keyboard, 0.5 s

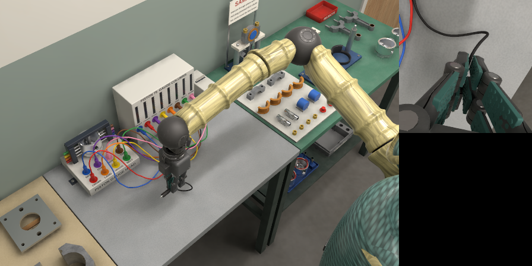R -70 1079 747, -1 100 -1, 70 0 -71, 5. Camera 1174, 0 75 66, 100 0 0

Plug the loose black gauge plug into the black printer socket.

> d63 r11 w127 e35 x5
